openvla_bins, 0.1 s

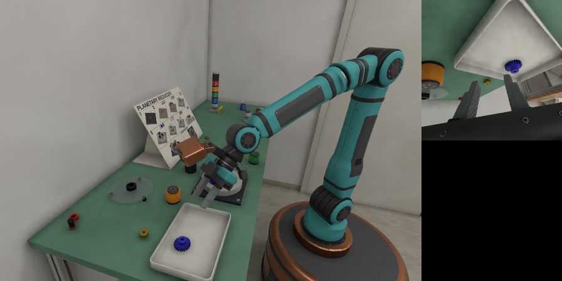R -31 176 684, -57 82 -1, 55 37 -75, 40. Camera 537, 4 -90 -42

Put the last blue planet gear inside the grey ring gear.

123 136 117 128 129 128 93
